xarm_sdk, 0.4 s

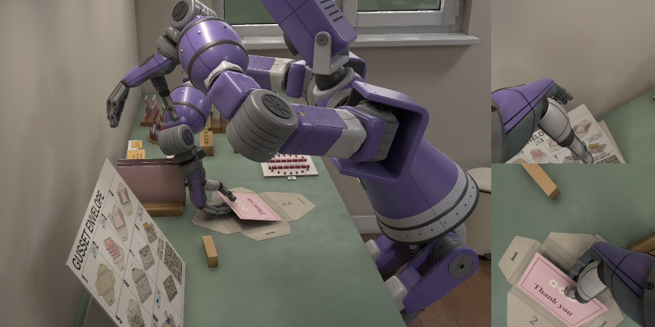R 338 -122 36, -86 -21 -47, 42 24 -88, 10, tips 15 34 124, 21 59 125, 4 58 125, -12 58 122. L 529 119 354, 0 0 -100, -100 0 0, 96, tips 15 12 123, 21 -106 124, 4 -106 125, -13 -107 122. Base. Camera 478 1321 730, -12 -92 -37, -99 13 -1
right.set_servo_cartesian([338.1, -121.8, 35.6, -118.1, -6.9, 107.2])
right.set_gripper_position(84)
right.move_thumb(15.1, 34.2, 124.2)
right.move_index(21.4, 59.1, 125.2)
right.move_middle(3.7, 58.3, 124.7)
right.move_ring(-12.3, 57.7, 121.9)
left.set_servo_cartesian([528.8, 118.6, 353.7, -180.0, 0.0, -90.0])
left.set_gripper_position(850)
left.move_thumb(15.1, 12.0, 123.1)
left.move_index(21.1, -105.7, 124.2)
left.move_middle(4.0, -106.2, 125.3)
left.move_ring(-12.5, -106.9, 121.6)
base.move(0.0, 0.0, 0.0)

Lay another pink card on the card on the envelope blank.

right.set_servo_cartesian([339.4, -122.2, 37.6, -118.1, -6.9, 107.2])
right.set_gripper_position(114)
right.move_thumb(15.2, 32.4, 124.2)
right.move_index(21.4, 60.2, 125.3)
right.move_middle(3.7, 61.1, 124.8)
right.move_ring(-12.3, 61.5, 122.0)
left.set_servo_cartesian([528.8, 118.4, 353.4, -180.0, 0.0, -90.0])
base.move(-0.1, 0.0, 0.0)
